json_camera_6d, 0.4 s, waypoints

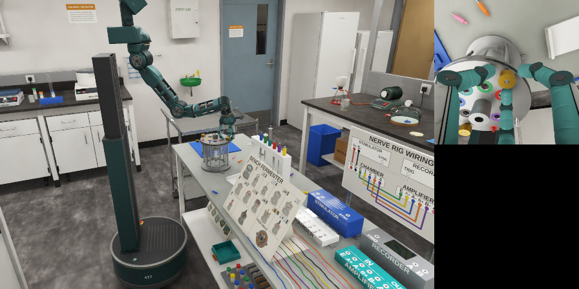R 64 -42 1848, 2 92 38, -32 37 -87, 36, tips 0 -27 152, 23 13 152, -23 13 152. Base. Camera 875, -2 -92 -38
{"arm": {"position": [0.064, -0.042, 1.848], "rotation": [0.948, 0.103, -0.302, -0.318, 0.368, -0.874], "gripper": 0.036, "thumb": [0.000, -0.027, 0.152], "index": [0.023, 0.013, 0.152], "middle": [-0.023, 0.013, 0.152]}, "base": [0.000, 0.000, 0.000]}

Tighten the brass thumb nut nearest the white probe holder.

{"arm": {"position": [0.063, -0.042, 1.848], "rotation": [0.946, 0.105, -0.306, -0.323, 0.367, -0.872], "gripper": 0.032, "thumb": [0.000, -0.024, 0.152], "index": [0.020, 0.012, 0.152], "middle": [-0.020, 0.012, 0.152]}, "base": [0.000, 0.000, 0.000]}
